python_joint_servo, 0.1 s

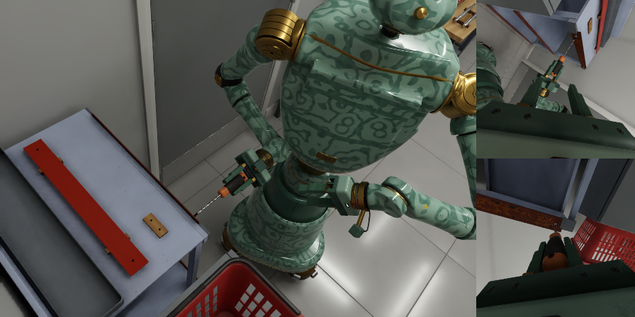R joints -17 29 -49 115 -63 -97 101, 308 -234 908, 90 -43 1, 38 79 -49, 33. L joints 57 37 -69 126 93 -61 97, 334 -35 1035, -4 -80 -60, 7 -60 80, 50. Torso joints 379. Base. Camera 870 -167 1838, -58 -7 -81, -31 94 14
right.servo_j([-0.301, 0.502, -0.862, 2.005, -1.100, -1.689, 1.767])
right.gripper.move(0.033)
left.servo_j([1.003, 0.639, -1.207, 2.197, 1.616, -1.063, 1.688])
left.gripper.move(0.050)
torso.move(0.379)
base.move(0.000, 0.000, 0.000)

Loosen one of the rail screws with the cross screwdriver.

right.servo_j([-0.302, 0.497, -0.839, 2.005, -1.107, -1.663, 1.869])
right.gripper.move(0.000)
